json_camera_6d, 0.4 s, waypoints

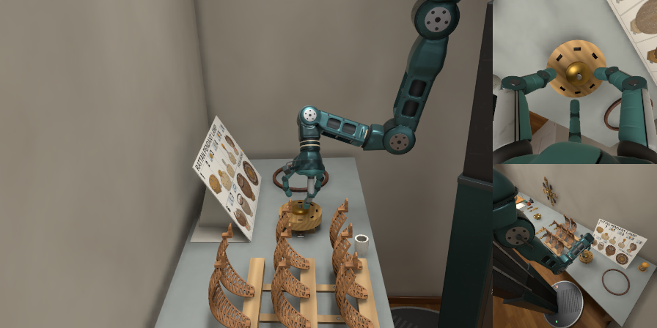R 175 100 1451, -9 87 48, -14 -49 86, 69, tips 0 -42 153, 38 22 152, -38 22 152. Base. Camera 855, -7 -89 -44
{"arm": {"position": [0.175, 0.100, 1.451], "rotation": [-0.987, -0.009, -0.161, -0.137, -0.485, 0.864], "gripper": 0.069, "thumb": [0.000, -0.042, 0.153], "index": [0.038, 0.022, 0.152], "middle": [-0.038, 0.022, 0.152]}, "base": [0.000, 0.000, 0.000]}

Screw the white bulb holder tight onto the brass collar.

{"arm": {"position": [0.202, 0.107, 1.423], "rotation": [-0.601, 0.107, -0.792, -0.671, -0.607, 0.427], "gripper": 0.053, "thumb": [0.000, -0.032, 0.151], "index": [0.026, 0.015, 0.150], "middle": [-0.027, 0.016, 0.150]}, "base": [0.000, 0.000, 0.000]}
